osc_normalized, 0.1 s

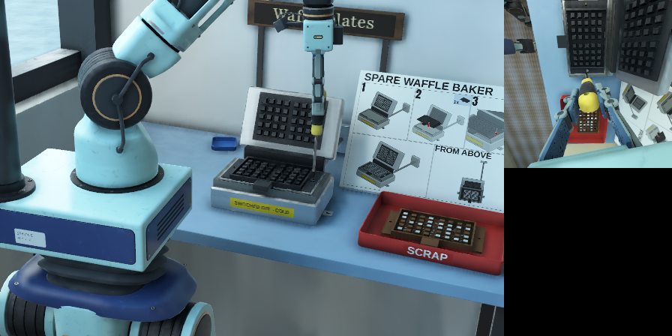R 516 -248 261, 1 -7 -100, 99 16 0, 31. Base. Camera -936 -456 713, 90 22 -39, 25 -97 4

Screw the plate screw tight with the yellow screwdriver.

[0.000, 0.003, -0.010, 0.003, -0.003, 0.095, 0.69, 0.000, 0.000, 0.000]
